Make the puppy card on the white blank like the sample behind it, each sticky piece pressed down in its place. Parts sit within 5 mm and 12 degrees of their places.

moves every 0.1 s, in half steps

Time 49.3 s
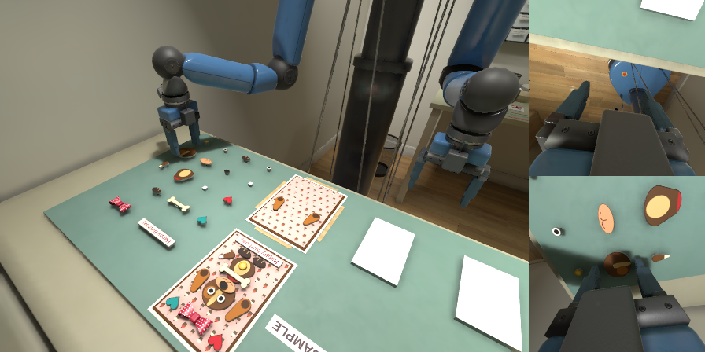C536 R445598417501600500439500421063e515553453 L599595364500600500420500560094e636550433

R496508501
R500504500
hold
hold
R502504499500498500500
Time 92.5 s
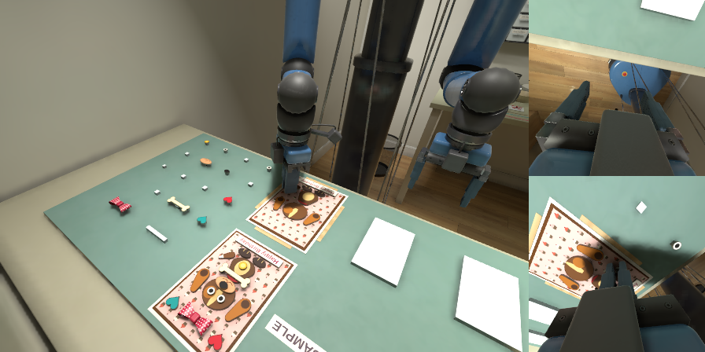C536 R517600374500600500477500597010e527554453 L599595364500600500420500560094e636550433

R500502500
R501506502
R501508502
R500508500500500500506
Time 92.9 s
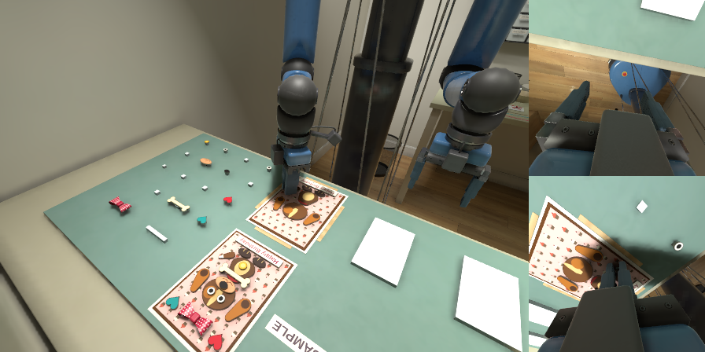C536 R517602374500600500477500597010e527554453 L599595364500600500420500560094e636550433

hold
hold
hold
hold
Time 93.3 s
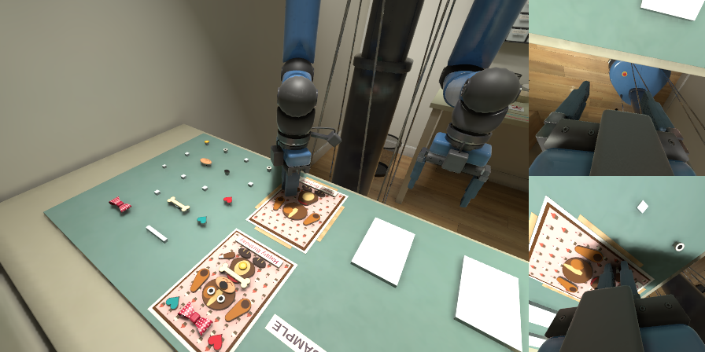C536 R517602374500600500477500597016e527554453 L599595364500600500420500560094e636550433

R500494500
R502488499
R504488489494500502500
R505494481490500503500
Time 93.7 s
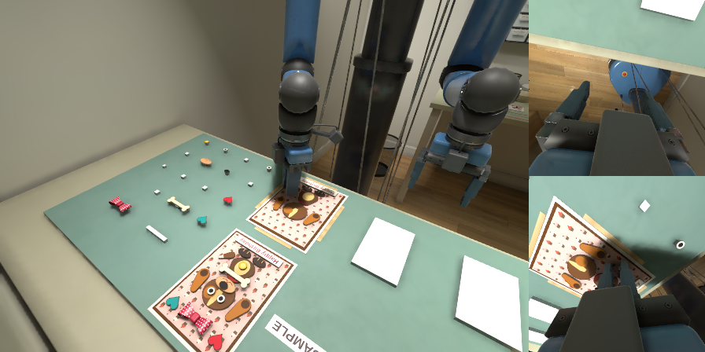C536 R518600372499600497477503597016e527554453 L599595364500600500420500560094e636550433

R504498479491500504500
R502498483491500504500
R501502492
R500506500
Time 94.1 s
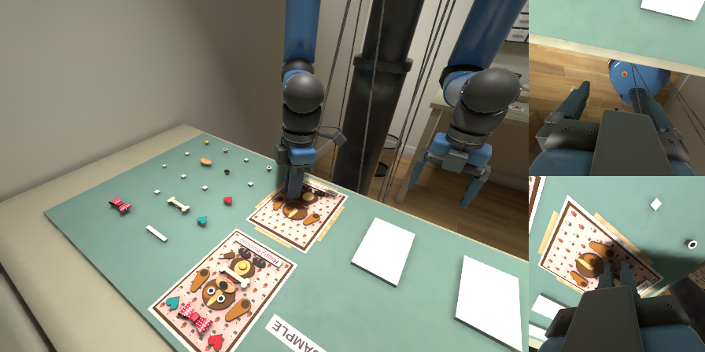C536 R518600370497600492477507597016e527554453 L599595364500600500420500560094e636550433

R500506500
R500504500
hold
hold
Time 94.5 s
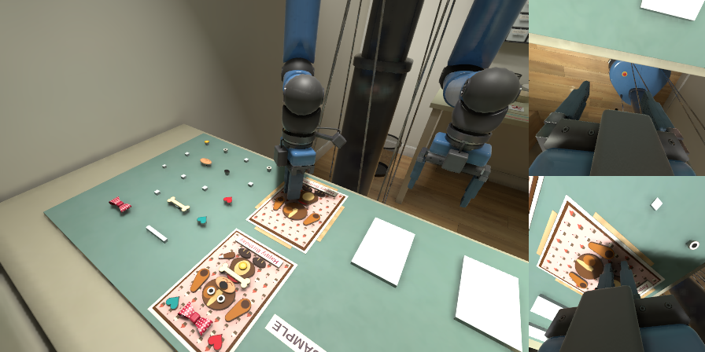C536 R518601370497600492477507597016e527554453 L599595364500600500420500560094e636550433

R500502500
hold
hold
R500496500509500496500
R497488500517500492500
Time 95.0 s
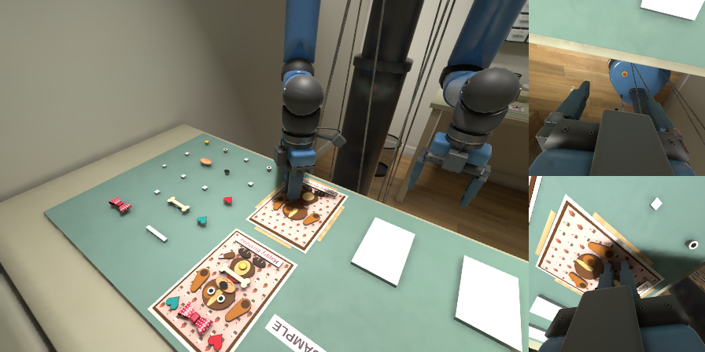C536 R518601370497600493477506597016e527554451 L599595364500600500420500560094e636550433

R480476497512496496500
R461470495504492499540
R437480493500486500540
R414494493500482500540
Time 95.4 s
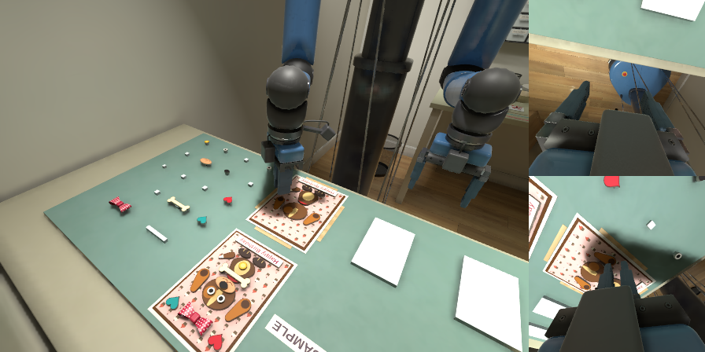C536 R512596369500600500473500596016e525553446 L599595363500600500420500560094e636550433

R393498491500478500540
R380498488500474500536
R373500486500472503500
R373500486500472503500
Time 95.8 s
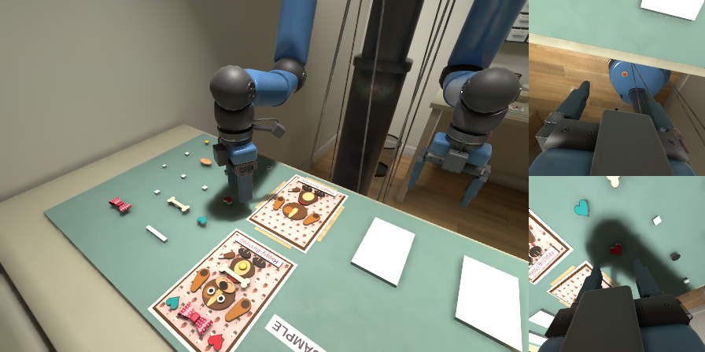C536 R485596366501600500453500589063e517551438 L599595364500600500420500560094e636550433

R375500487500474500500
R375498487500474500500
R375498487500472503500
R375500487500472503500
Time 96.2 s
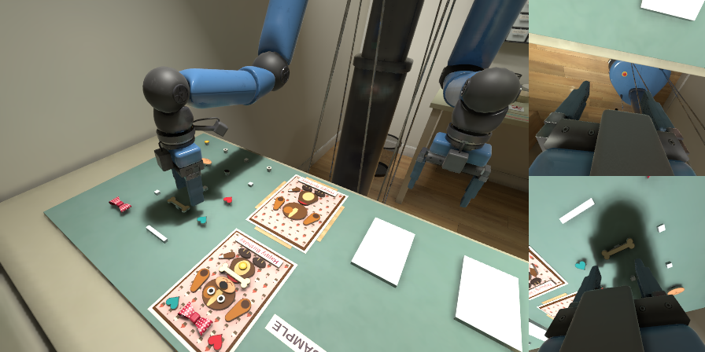C536 R457596364501600500436500577063e504545427 L599595364500600500420500560094e636550433

R373500486500472503500
R378498485498474501500
R393498489498478501500
R416498492501482502500
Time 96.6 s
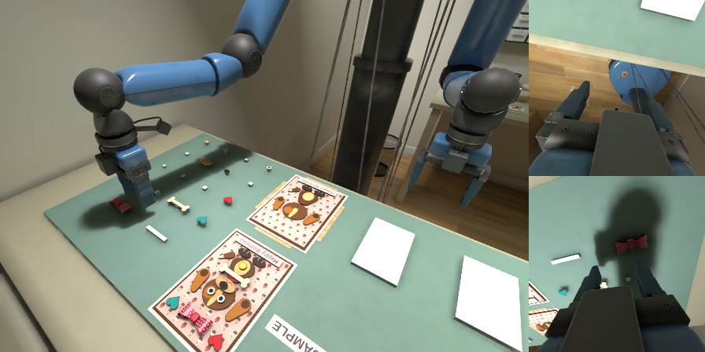C536 R431596361501600500423501563063e487534418 L599595364500600500420500560094e636550433

R442500494501486502500
R465500494498492501500
R485502497
R497506500
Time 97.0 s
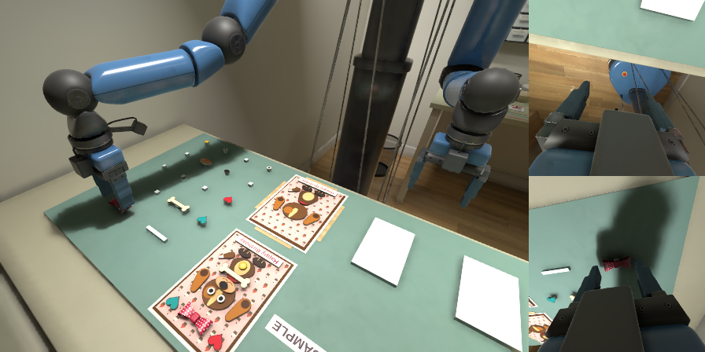C536 R422596360501600500418501558063e479526414 L599595364500600500420500560094e636550433

hold
hold
hold
R502504499500502500500
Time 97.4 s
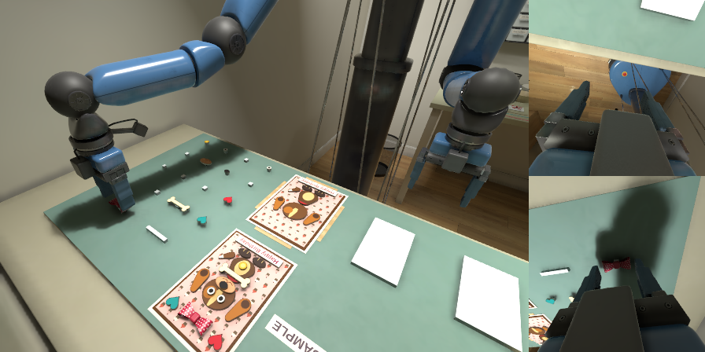C536 R422597360500600500419500558063e479526414 L599595364500600500420500560094e636550433

R502510499500506500500
R500514500
R500516500500502500486
R500512500
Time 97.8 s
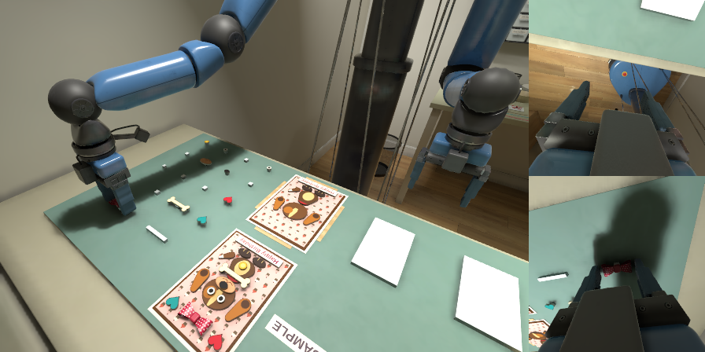C536 R422600360500600500420500560063e479525414 L599595364500600500420500560094e636550433

hold
hold
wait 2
R500498500500500500497
R500494500
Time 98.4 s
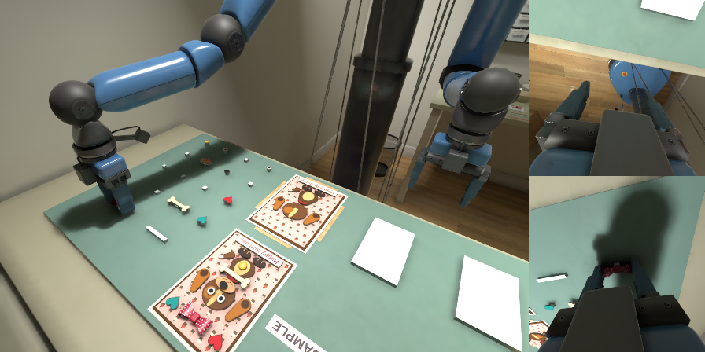C536 R422601360500600500420500560051e479525413 L599595364500600500420500560094e636550433

R503486500
R518478497
R538474494
R561482491
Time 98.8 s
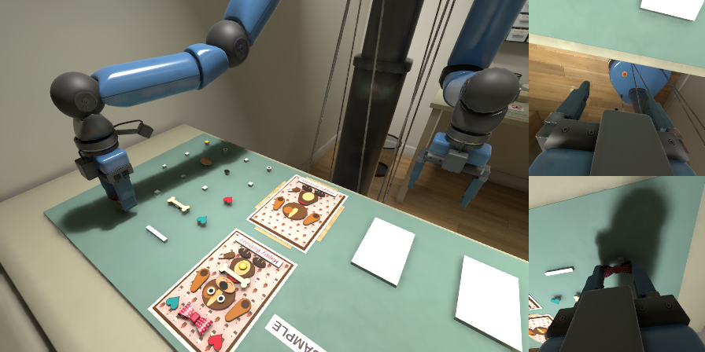C536 R424597359500600500420500560051e483529415 L599595364500600500420500560094e636550433

R582494488
R600500486
R612502485
R616500484
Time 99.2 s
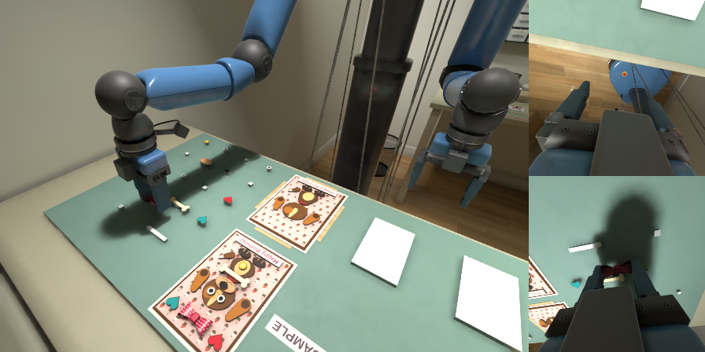C536 R447596356500600500420500560051e496539419 L599595364500600500420500560094e636550433

R617500481
R617500481
R615500483500498500500
R615500483
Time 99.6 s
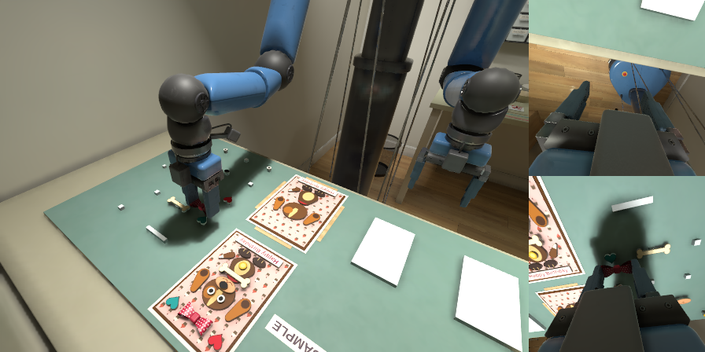C536 R473596352499600500420500560051e509545423 L599595364500600500420500560094e636550433

R616500484
R616500484
R612500482
R599504485
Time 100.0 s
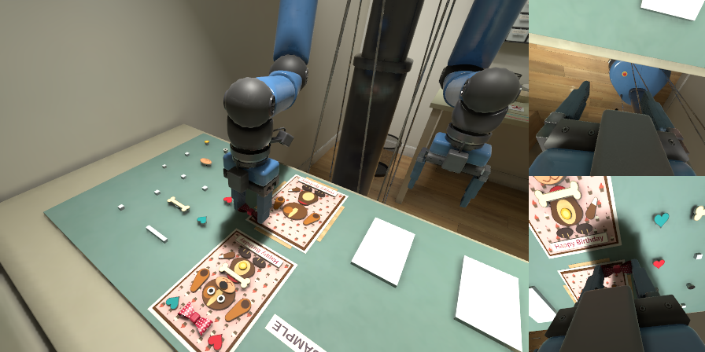C536 R495596349499600500420499560051e519548425 L599595364500600500420500560094e636550433

R579506488
R554512492
R532518496
R514516499
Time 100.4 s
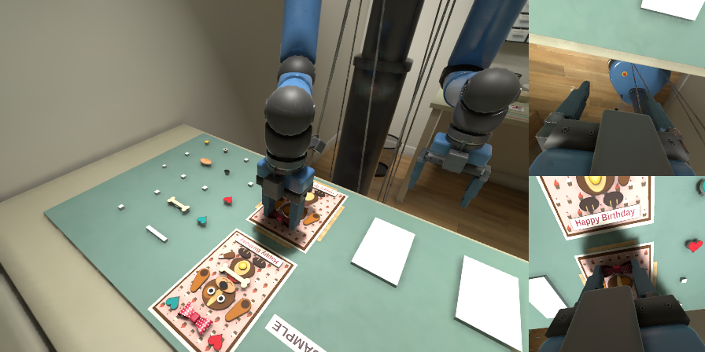C536 R511598347499600500420500560051e523548425 L599595364500600500420500560094e636550433

R504510499
R500506500
hold
hold
hold
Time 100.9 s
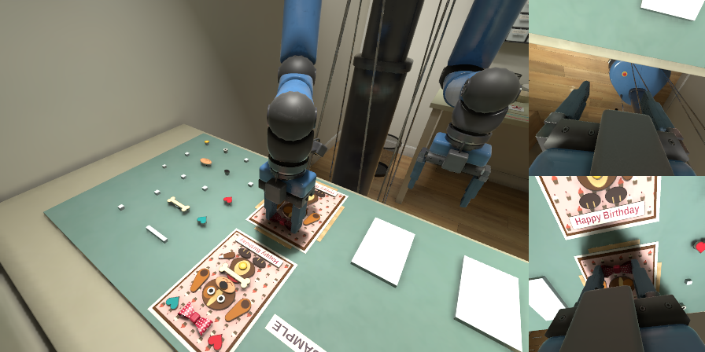C536 R512600346500600500420500560051e523548426 L599595364500600500420500560094e636550433

R498502501
R498506501
R498508501
R500506500500500500506
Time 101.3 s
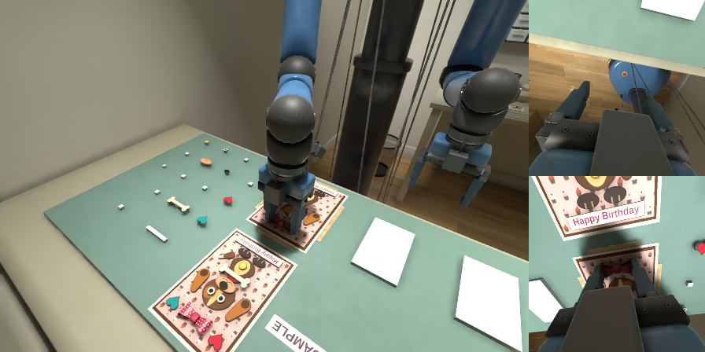C536 R512601347500600500420500560051e523548426 L599595364500600500420500560094e636550433

R500504500
hold
hold
R500498500
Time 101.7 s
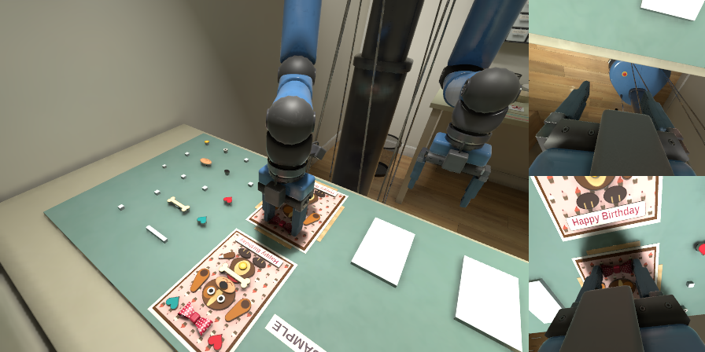C536 R512602347500600500420500560057e523548426 L599595364500600500420500560094e636550433

R500488500
R504480499
R525484493501500494500
R546490488500500487500
